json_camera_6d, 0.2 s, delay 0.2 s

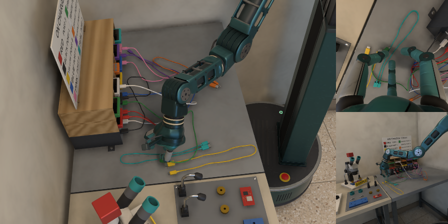R -20 121 1181, -23 51 83, -13 -86 49, 29, tips 0 -18 153, 28 16 153, -15 9 153. Base. Camera 1058, -6 -62 -78
{"arm": {"position": [-0.020, 0.121, 1.181], "rotation": [-0.965, -0.002, -0.263, -0.133, -0.860, 0.492], "gripper": 0.029, "thumb": [0.000, -0.018, 0.153], "index": [0.028, 0.016, 0.153], "middle": [-0.015, 0.009, 0.153]}, "base": [0.000, 0.000, 0.000]}

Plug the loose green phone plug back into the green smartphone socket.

{"arm": {"position": [-0.022, 0.136, 1.191], "rotation": [-0.959, 0.035, -0.281, -0.170, -0.865, 0.472], "gripper": 0.029, "thumb": [0.000, -0.018, 0.153], "index": [0.028, 0.016, 0.153], "middle": [-0.016, 0.008, 0.153]}, "base": [0.000, 0.000, 0.000]}
